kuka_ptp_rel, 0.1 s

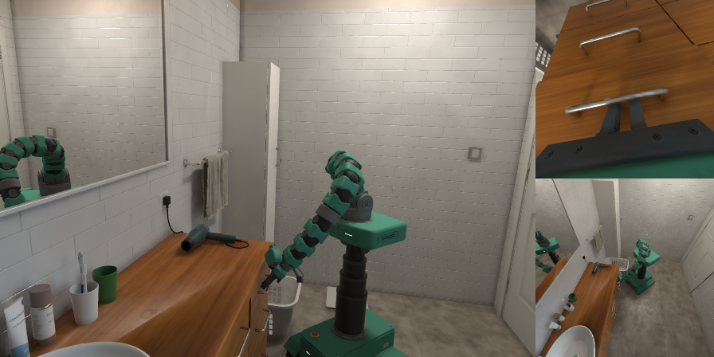R joints 5 18 -37 24 -11 6 116, 600 51 78, 45 -44 -77, 70 71 0, 15. Torso joints 270. Camera 1345 1153 799, -55 -81 -20, -83 55 3

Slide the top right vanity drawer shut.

PTP_REL {A1 0.18, A2 0.02, A3 0.08, A4 -0.03, A5 -0.53, A6 0.01, A7 0.23}
GRIP(15.5)
